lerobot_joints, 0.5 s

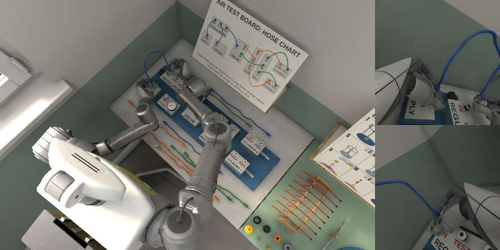R joints 65 2 -93 53 77 7 76, 662 288 831, -28 87 -41, 96 28 -6, 0, tips 18 40 121, 19 62 123, 7 49 68, -11 47 60. L joints -5 14 -26 104 -52 -73 149, 558 314 817, 85 1 -52, 3 -100 2, 0, tips 18 -41 121, 19 -61 123, 7 -48 68, -11 -47 60. Torso joints 755. Base. Camera 182 -265 2036, 22 23 -95, 56 -83 -7
{"right_j1.pos": 65.1, "right_j2.pos": 2.4, "right_j3.pos": -93.2, "right_j4.pos": 52.5, "right_j5.pos": 76.9, "right_j6.pos": 6.8, "right_j7.pos": 75.9, "right_grip.pos": 0, "right_thumb_x.pos": 18.0, "right_thumb_y.pos": 39.7, "right_thumb_z.pos": 121.2, "right_index_x.pos": 18.9, "right_index_y.pos": 61.9, "right_index_z.pos": 123.2, "right_middle_x.pos": 7.1, "right_middle_y.pos": 48.7, "right_middle_z.pos": 67.7, "right_ring_x.pos": -10.8, "right_ring_y.pos": 47.1, "right_ring_z.pos": 60.3, "left_j1.pos": -4.6, "left_j2.pos": 13.8, "left_j3.pos": -26.1, "left_j4.pos": 103.5, "left_j5.pos": -52.0, "left_j6.pos": -73.0, "left_j7.pos": 148.8, "left_grip.pos": 0, "left_thumb_x.pos": 18.2, "left_thumb_y.pos": -40.5, "left_thumb_z.pos": 120.7, "left_index_x.pos": 19.1, "left_index_y.pos": -61.2, "left_index_z.pos": 122.6, "left_middle_x.pos": 7.1, "left_middle_y.pos": -48.3, "left_middle_z.pos": 67.9, "left_ring_x.pos": -10.8, "left_ring_y.pos": -47.1, "left_ring_z.pos": 60.1, "t1.pos": 755.3, "forward.pos": 0.0, "left.pos": 0.0, "turn_left.pos": 0.0}

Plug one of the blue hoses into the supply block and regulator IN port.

{"right_j1.pos": 66.1, "right_j2.pos": 0.2, "right_j3.pos": -102.2, "right_j4.pos": 47.6, "right_j5.pos": 76.5, "right_j6.pos": 17.9, "right_j7.pos": 85.7, "right_grip.pos": 0, "right_thumb_x.pos": 19.0, "right_thumb_y.pos": 66.6, "right_thumb_z.pos": 105.3, "right_index_x.pos": 23.9, "right_index_y.pos": 38.8, "right_index_z.pos": 110.2, "right_middle_x.pos": 7.1, "right_middle_y.pos": 47.9, "right_middle_z.pos": 67.9, "right_ring_x.pos": -10.8, "right_ring_y.pos": 47.2, "right_ring_z.pos": 60.3, "left_j1.pos": -4.2, "left_j2.pos": 13.6, "left_j3.pos": -26.1, "left_j4.pos": 102.4, "left_j5.pos": -52.1, "left_j6.pos": -72.6, "left_j7.pos": 149.2, "left_grip.pos": 1, "left_thumb_x.pos": 20.2, "left_thumb_y.pos": -65.5, "left_thumb_z.pos": 109.7, "left_index_x.pos": 23.8, "left_index_y.pos": -37.8, "left_index_z.pos": 106.8, "left_middle_x.pos": 7.1, "left_middle_y.pos": -47.5, "left_middle_z.pos": 68.4, "left_ring_x.pos": -10.8, "left_ring_y.pos": -46.4, "left_ring_z.pos": 60.4, "t1.pos": 755.4, "forward.pos": 0.0, "left.pos": -0.1, "turn_left.pos": 0.0}
